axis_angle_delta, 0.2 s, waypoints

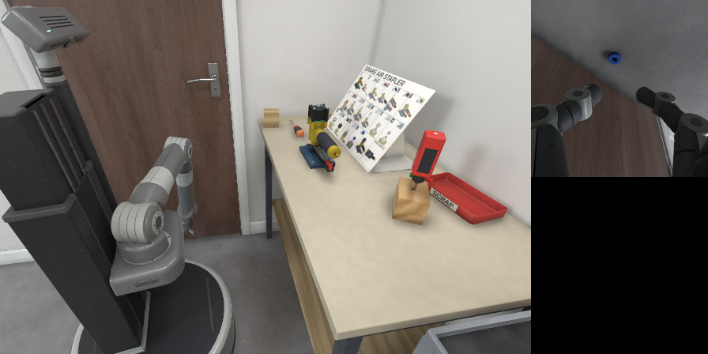R 75 531 163, -32 28 -90, -76 -65 7, 41, tips 0 -33 175, 30 125 157, 0 31 178, -30 123 158. Base. Camera 273 -681 1295, 22 81 -54, 96 -27 -1

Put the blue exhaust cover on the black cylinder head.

position: -0.1 -0.1 -1.5; gripper: 4.2; thumb: 0.0 0.0 0.0; index: 0.0 0.1 -0.1; middle: 0.0 0.0 0.0; ring: 0.0 0.2 -0.2
base: 0.0 0.0 0.0
